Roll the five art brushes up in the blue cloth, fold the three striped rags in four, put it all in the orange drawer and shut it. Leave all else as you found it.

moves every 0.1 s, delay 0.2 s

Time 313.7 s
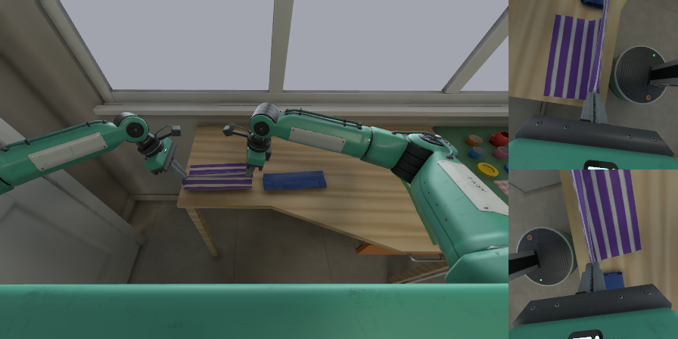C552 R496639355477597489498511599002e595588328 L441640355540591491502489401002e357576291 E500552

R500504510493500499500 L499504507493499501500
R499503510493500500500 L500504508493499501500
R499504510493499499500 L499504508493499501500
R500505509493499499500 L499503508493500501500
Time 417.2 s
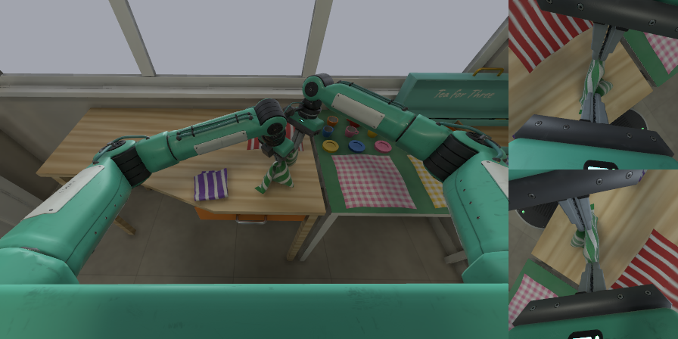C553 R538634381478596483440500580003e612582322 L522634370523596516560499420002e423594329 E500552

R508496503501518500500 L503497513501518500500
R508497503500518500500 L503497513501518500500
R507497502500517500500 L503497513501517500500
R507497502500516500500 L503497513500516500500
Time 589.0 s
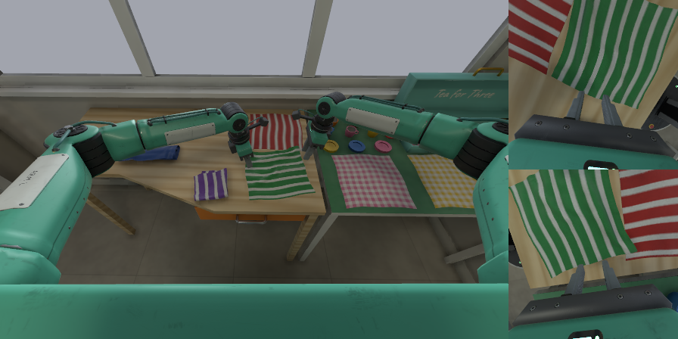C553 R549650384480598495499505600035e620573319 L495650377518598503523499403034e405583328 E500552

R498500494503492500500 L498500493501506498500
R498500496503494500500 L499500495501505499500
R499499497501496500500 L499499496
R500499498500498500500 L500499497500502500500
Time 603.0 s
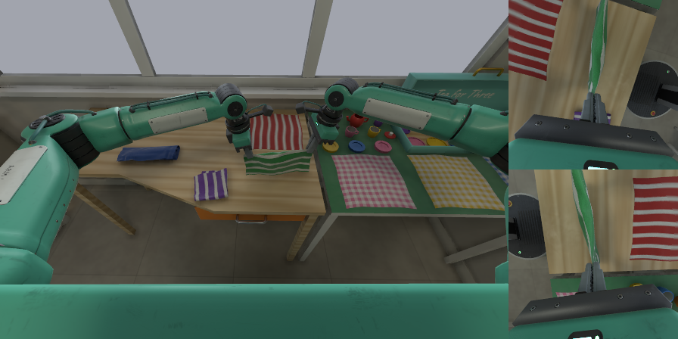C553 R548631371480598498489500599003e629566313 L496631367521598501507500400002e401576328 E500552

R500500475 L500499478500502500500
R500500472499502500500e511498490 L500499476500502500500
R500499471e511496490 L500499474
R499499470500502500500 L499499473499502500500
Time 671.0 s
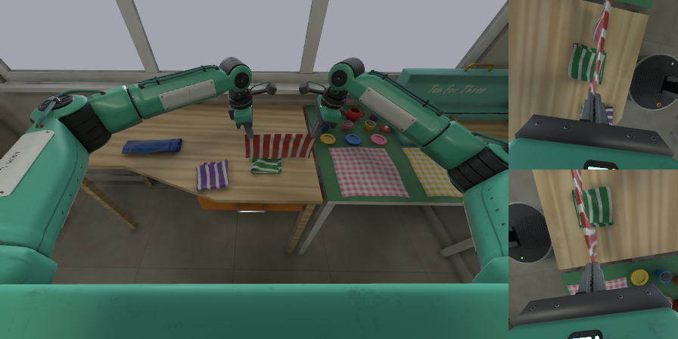C552 R551622384482598500501500600002e621585316 L497621384517598500499500400003e410568334 E500552

hold
hold
hold
hold
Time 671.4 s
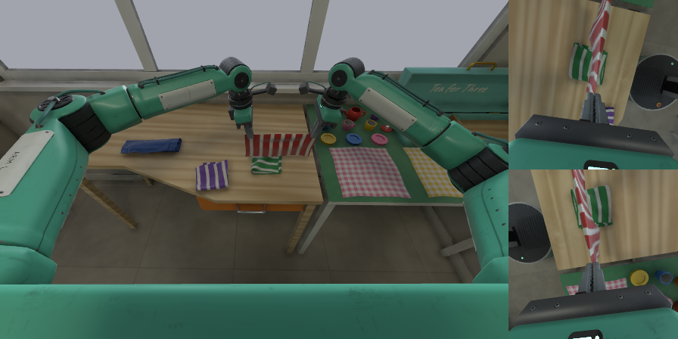C552 R551622383482598500501500600002e622584315 L497621383517598500499500400003e409568333 E500552

hold
hold
hold
hold
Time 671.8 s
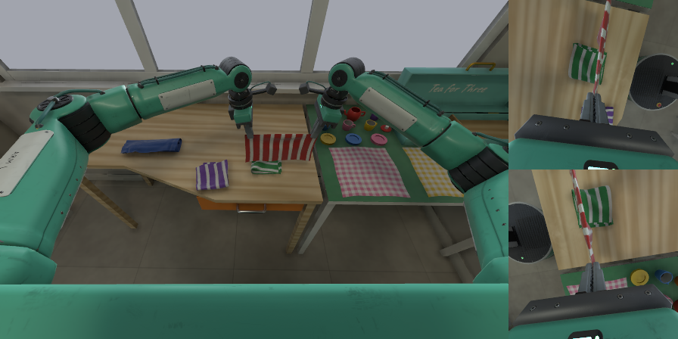C553 R551622383482598500501500600002e622584314 L497622383517598500499500400003e409568332 E500552

R499499493 L499499493
R499500487 L499499486
R499500481 L498500480
R498499477 L498500477
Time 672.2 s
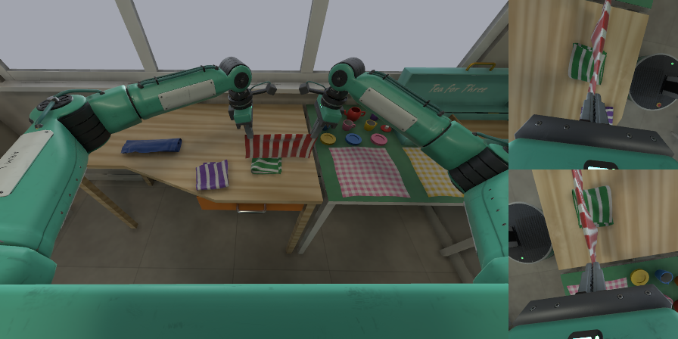C553 R551622381482598500501500600002e623585313 L497622382517598500499500400003e408568332 E500552

R498500474500499500500 L497500474500499500500
R498501473 L498500471
R498501471 L498500469
R498501470 L497501468e490500496
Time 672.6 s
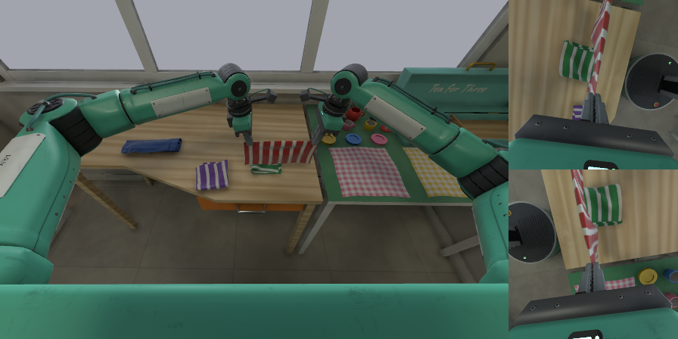C553 R551623370482598500500500600002e628586309 L496622371517598500500500400003e403569330 E500552

R498501468499499500500 L497502467
R498501468 L497502467500499500500
R498502468 L498502467
R498503469 L498502469
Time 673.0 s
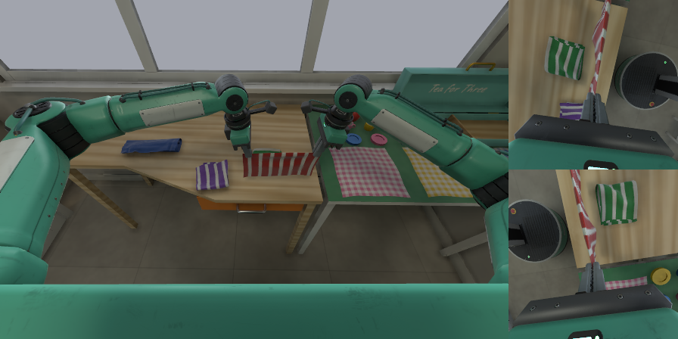C552 R550623360482598500500500600002e632587304 L496623359517598501500501400003e398570328 E500552

R498502471 L498502470499500500500
R499502473 L498503472
R499503476500499500500 L498503475
R499504479 L498503478
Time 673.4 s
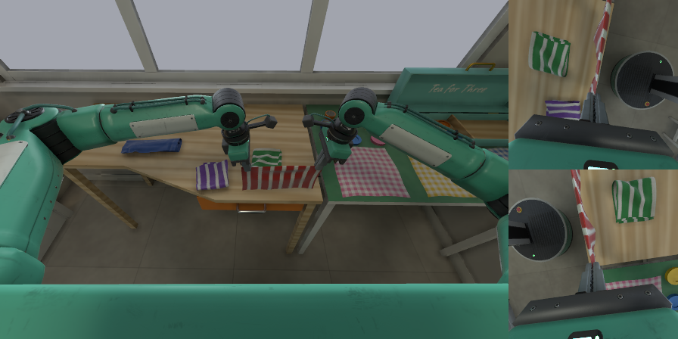C552 R550625346482598500500500600002e636588299 L495624346517598500501500400003e395572326 E500552

R499505481 L499504481e498500499
R499507482 L499507482
R499509483 L499509483
R499512484 L499512483
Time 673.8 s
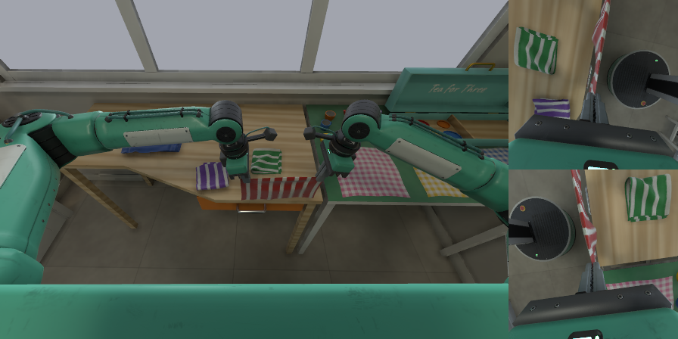C552 R549627338482598500499500600002e639589295 L495626338517598500501500400003e394572326 E500552

R499514485 L499514485
R500515487 L499515487
R500516491 L499515491
R500515494e502502496 L499515494
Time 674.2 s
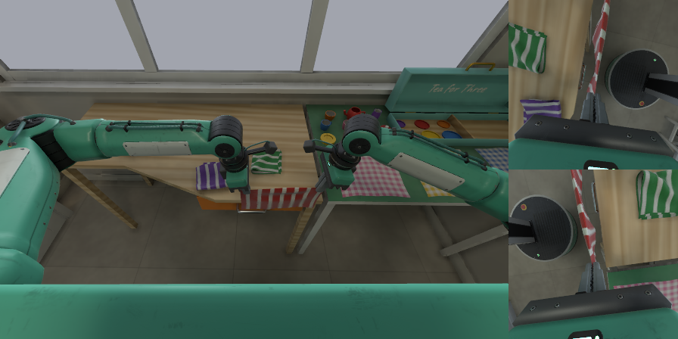C552 R549632333482598500499500600002e641591292 L495631333517598500501500400003e393576325 E500552

R500516498 L499516499
R500516502 L499517502
R499518505 L499518505
R499517507 L499517507
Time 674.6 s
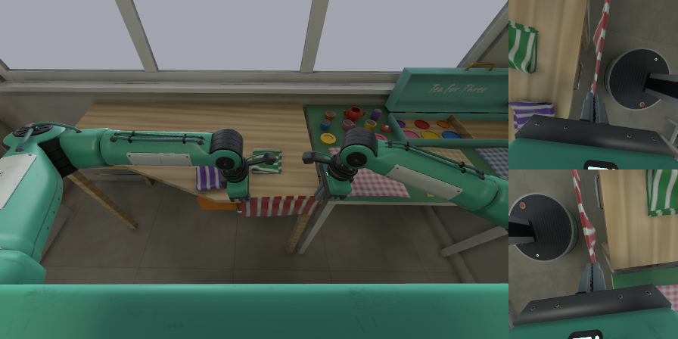C552 R549639331482598499499500600002e641593290 L495638331517598500501500400003e393580324 E500552

R500514506 L499514506
R500509505 L499509504
R500504502 L500504502
hold
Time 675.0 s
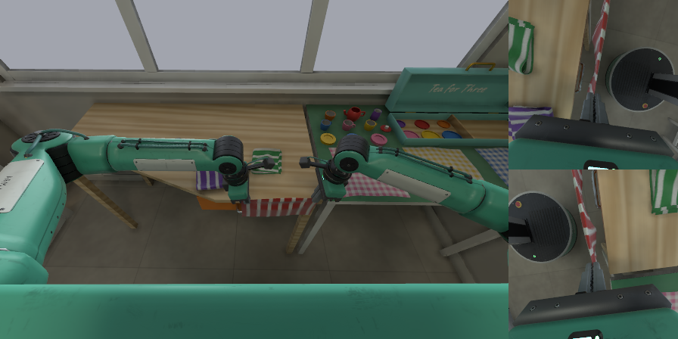C552 R549646334482598499499500600002e640595290 L495645334517598500501500400003e394583323 E500552

L499499499
hold
L499499499
hold
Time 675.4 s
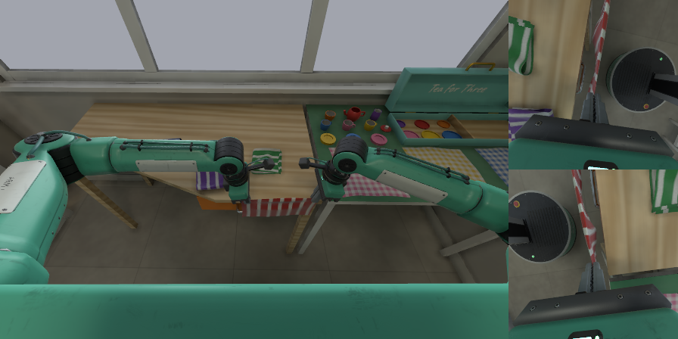C552 R549647335482598500499500600002e640596290 L495646334517598500501500400003e394583323 E500552

hold
hold
hold
hold
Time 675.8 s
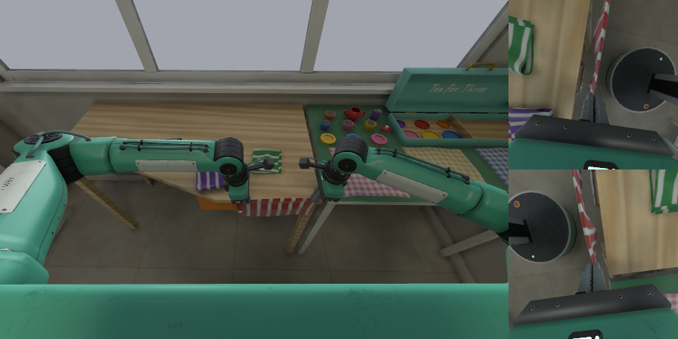C552 R549647335482598499499500600002e640596290 L495646334517598500501500400003e394583323 E500552

hold
R499499504499500500500 L500499504499500500500
R498499510498500500500 L501499510498500500500
R498499516497500500500 L500500515497500500500
R499500519496500500500 L500500518496500500500
R499500519495500500500 L499500520495500500500
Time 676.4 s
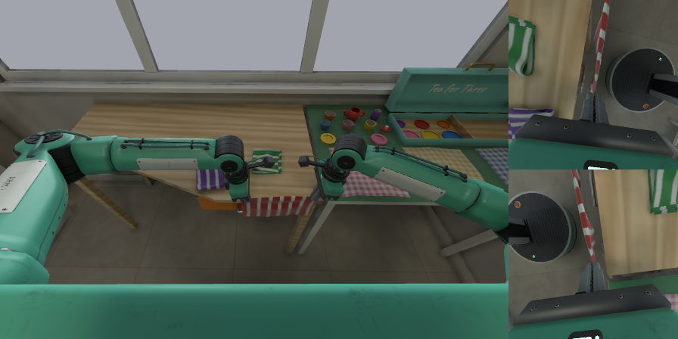C552 R549647339482598497499503600002e638596293 L495646338517598497501497400003e395583324 E500552

R499500519495500499500 L500500521495500500500
R500500519495500499500 L499501519494499500500
R500501517494500500500 L500501517494499500500e508499504
R500502515494500500500 L499502515494500500500e509499504
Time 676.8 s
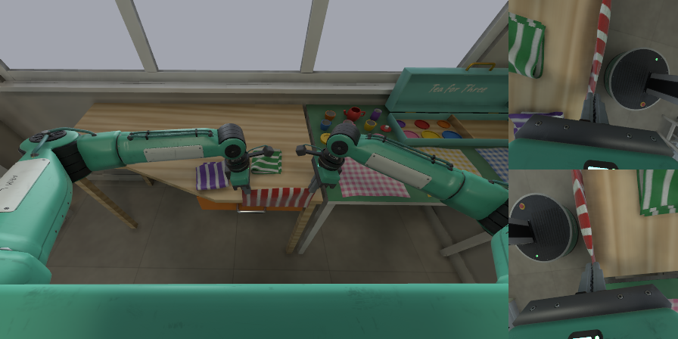C552 R549647347483598489499511599002e633597298 L495646346517598490501489401003e397583325 E500552

R500502512494500500500 L500503513494500500500
R499504511493500500500 L500505511493500500500
R499505510493500500500 L500506510493500500500
R499506509492500500500 L499507510493500500500
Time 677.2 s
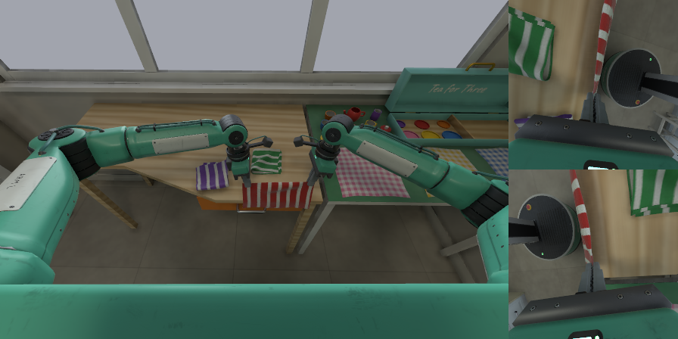C552 R549649353482596480499520598002e628597303 L495648352517596480501480402003e401584326 E500552

R500507509492501499500 L499507509492500500500
R499507509492500499500 L499508509492500500500
R500507509492500500500 L499508509492500500500
R499507508493500500500 L500507508493500500500
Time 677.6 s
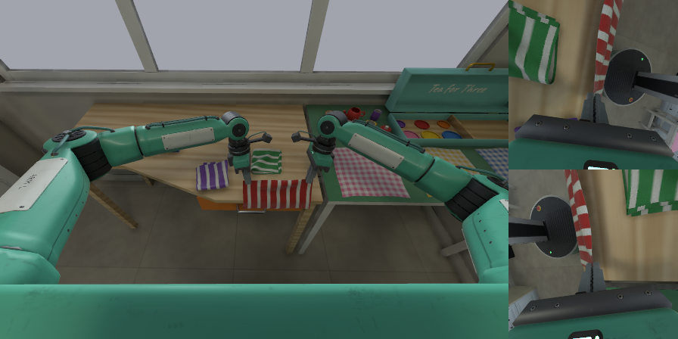C552 R549652357483593468499532595002e622599307 L495652357517594469501468405003e406586327 E500552

R500507506493500500500 L500507507493500500500
R500506506493500500500 L500507506493500500500
R500506507492500500500 L499507506492500500500
R499507507492500499500 L499507507492500500500
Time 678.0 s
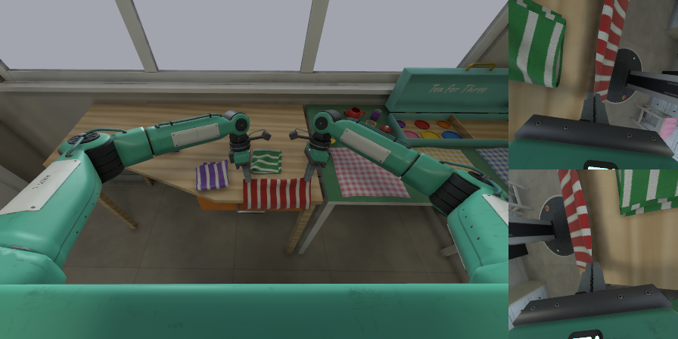C553 R549655360482590460499541591002e616600311 L495655360518590460501459409003e412589328 E500552

R499507506492500499500 L499507507492500500500
R500506505493500500500 L500507506492500500500
R500505504493500500500 L500506504493500500500
R499503503495500500500 L500504502495500500500
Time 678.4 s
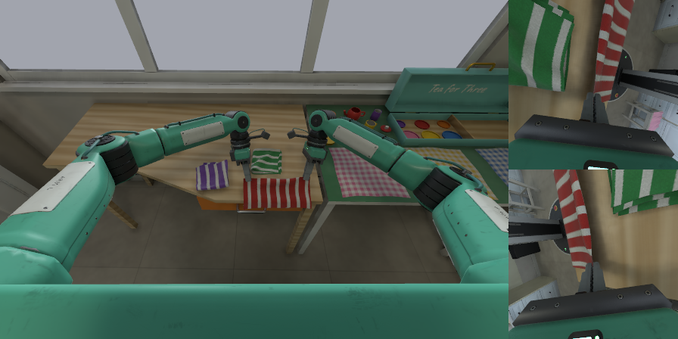C553 R549659363483584448499553585002e610601315 L495658363518584448501447415003e419592329 E500552

R499502502497500500500 L499502502497500500500
hold
hold
hold
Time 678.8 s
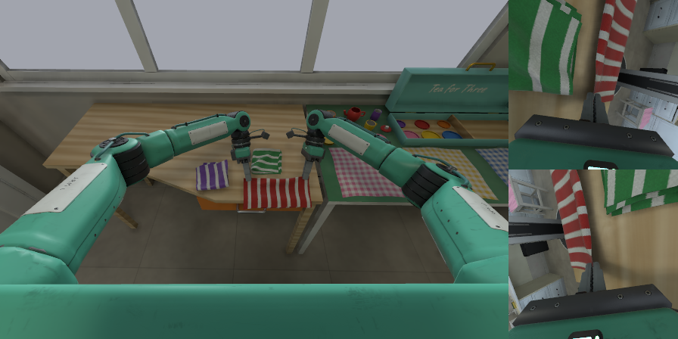C553 R549661364482581444499557582002e606601317 L495660364518581444501443418003e423593329 E500552

hold
R500499499499500500510 L500499499500500500505
R500499499499500500505
R500499499500500500506 L500499499500500500506
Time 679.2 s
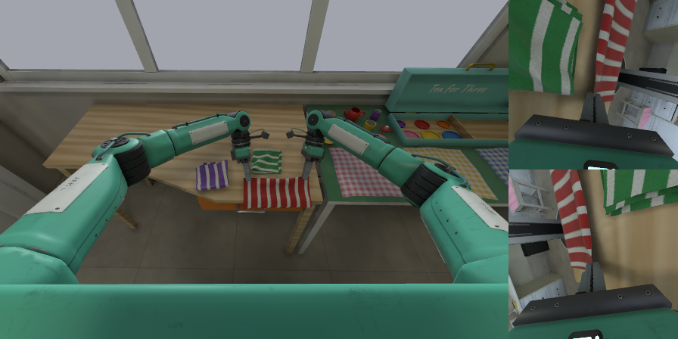C553 R549661364482580443499557582006e606601317 L495660364518581444501443418005e423593329 E500552

L499499499
hold
R499498499
R499498499500500500506 L499499499500500500506
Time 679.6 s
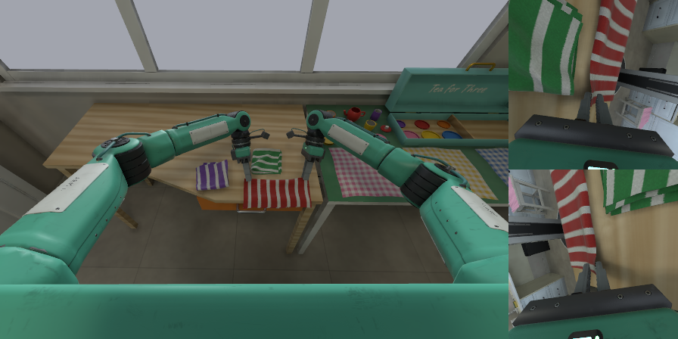C553 R549661364482580443499557582012e606601317 L495660364518581444501443418011e423593329 E500552

hold
hold
R500499500 L500498500
R500497501500500499504 L499497501500500500503
R501495503 L499494502
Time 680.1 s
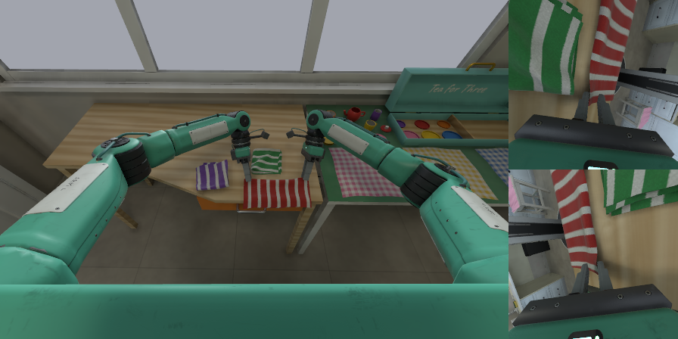C553 R549660364482580443499558582018e606601317 L495660365518581444501443418017e423593329 E500552

R501493505 L498492504
R501491506e496491507 L497490505
R501490506500500500504e498489508 L497489505500500500504e504492503
R502489505e498490506 L498488504e503492504
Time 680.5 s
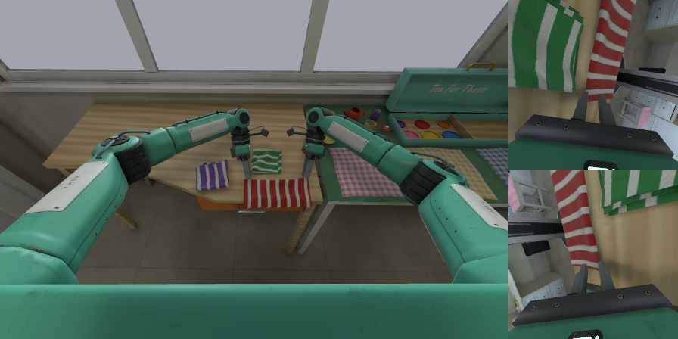C553 R549658367483580443499558582022e605599319 L494657366518581444501443418020e424592330 E500552

R502490503 L498489504e504493503
R501490501501500500500 L499490502501500500500
R500490499502500500500 L500491500503501499500
R500489497504500500500 L501491499505502499500
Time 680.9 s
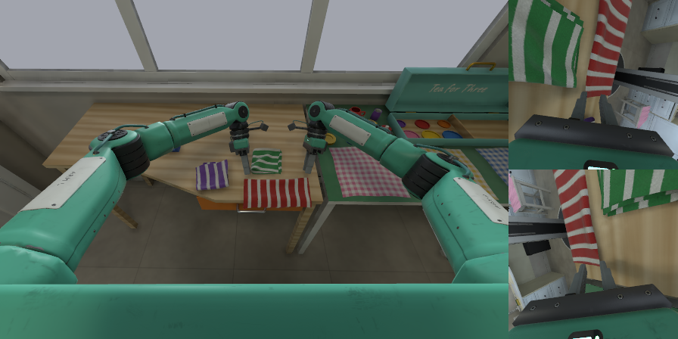C553 R550654368483581443499558582026e605596320 L494653368518581444501443418024e423588331 E500552

R500489496505500500503 L501491500507503498503
R500488495507500500500 L502491500510505498500
R500487493508500500500 L503492499512506497500
R500487492510500500500 L503491499513507497500
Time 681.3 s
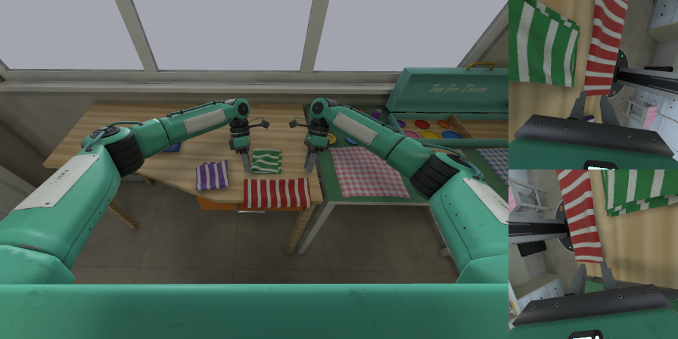C553 R550649367483585451499550587029e610594318 L495649369517587453495453412027e419586331 E500552

R500488491511500500500 L503491499514508496503
R500488491512500501500 L504492499515508496500
R500488491513500501500 L505492499515509496500
R499489490513500500503 L505493499515509496500e491492500
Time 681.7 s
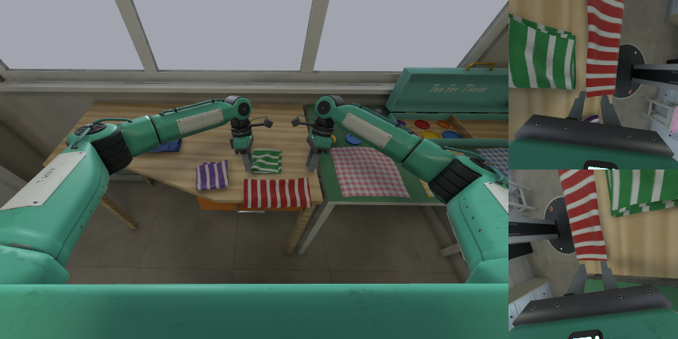C553 R551645364483591463499537593029e619593313 L496646369517593468484470406030e413583330 E500552

R499490490514500500500 L505493500514510496500
R500491490514500500500 L505494499512510497500
R500492490514500500500 L505495499511509497504
R500494490513500500500 L505497499508509498500
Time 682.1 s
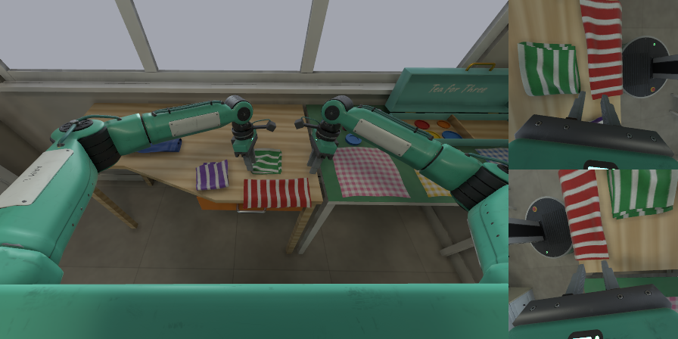C552 R551641360483597485499515599032e627591307 L499644369518597486468492405030e409580330 E500552

R499496489512500500500 L504497499506509499500
R499498490512500500500 L505498499504509499500
R499499490512500500503 L505499499502508499500
R498500488512500500500 L504500499501508500500
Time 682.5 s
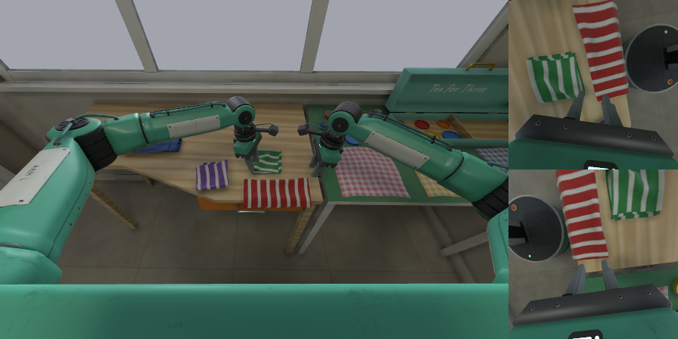C552 R550639356482598503499497600032e634591301 L501643369519598491456500410034e409580330 E500552

R498501487513500499500 L504500499501509501500
R498500489510500499500 L503500498500507500500
L501499498500503500500
hold
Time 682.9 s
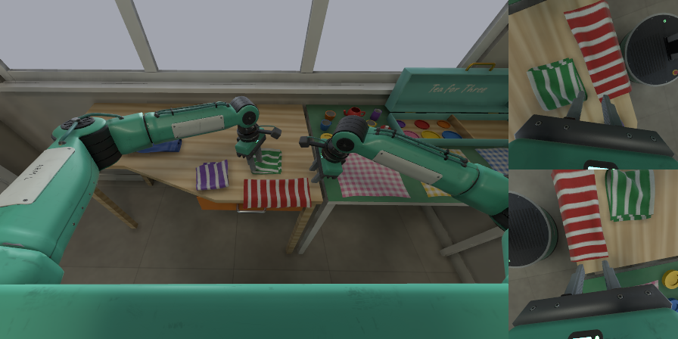C552 R550640352483597517499482598035e638591295 L503643369517598490448501415034e411580331 E500552

L499499500
hold
R498500495504500500500 L501499499500503500500
R496501490509501499503 L504500498501507500500
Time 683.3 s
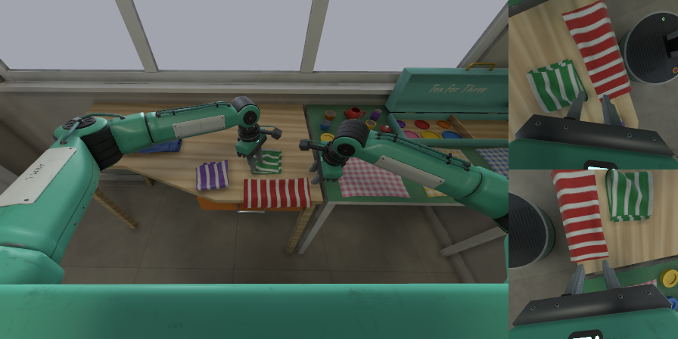C552 R550640352483597518499482598035e638591295 L503643369517598490447501415034e412580331 E500552

R495502485513501499500 L506501497501510501500
R494502483514500499500 L506501497501511501500
R494503483514500499500 L506501498501511501500
R493504484514501498500 L506501498502511501503
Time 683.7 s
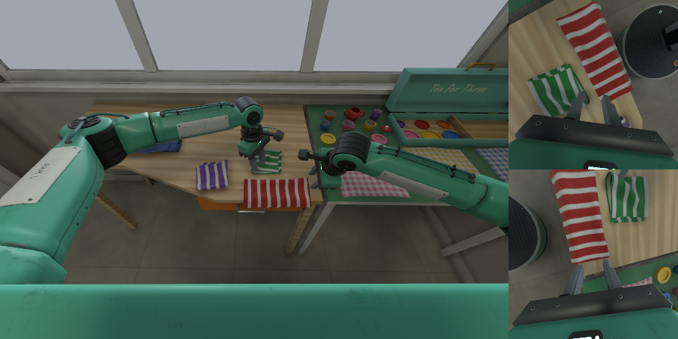C552 R548641347484593533500467594038e641593291 L505644369515598489437501422034e415580332 E500552

R492504484514501499500 L506501498502511501500
R491503484514500499503e500510493 L506502497502511501500e510497503
R492504484514500498500 L506502497501511501500
R491504485514501498500 L506501497501511500500
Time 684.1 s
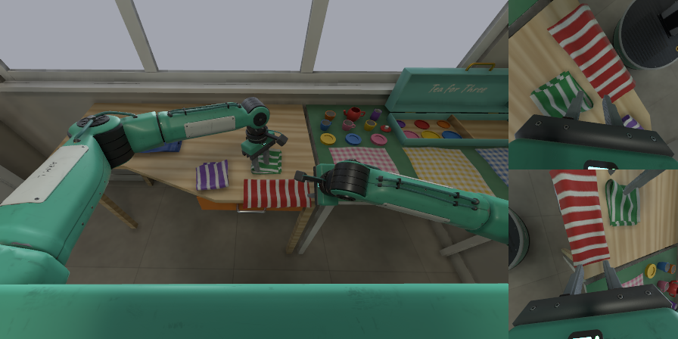C552 R546642341486585551500449586041e641597286 L508645368511599489425501433037e419579333 E500552

R491504486514501499500 L506501497502512500500
R491504487513500499500 L506502497502512501500
R491505489513500498500 L507502497502511501500
R491505491513501498503 L506502497502511501500
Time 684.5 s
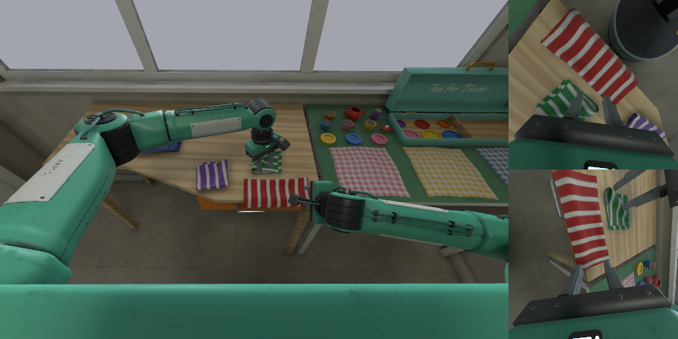C552 R542644335488574567500433574041e640604283 L511646367509599489415502447037e423579334 E500552

R490504492513501499500 L506502497502511501500
R491504494513501499500 L506502497502511501500
R491505496513501499500 L506502497502510501500
R491507497513501499503 L506502497502510501500
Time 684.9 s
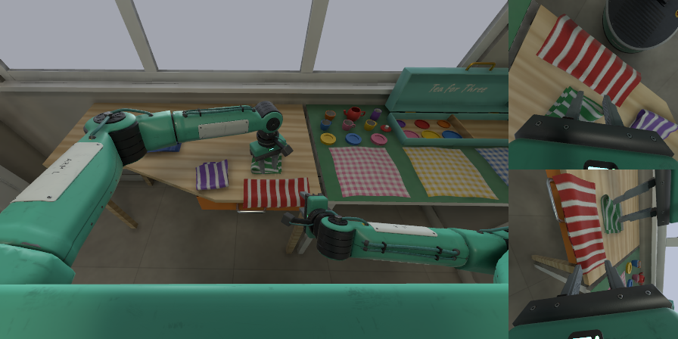C552 R539646333490560579500420561044e636612280 L514647366505599491408501461037e426579335 E500552

R489508497513501499500 L506502497502510500500
R488510498514501499500 L505502497502510500503
R486511498514501499500 L504502497502509501500
R486512498514501499500e482518498 L505501497501509501500
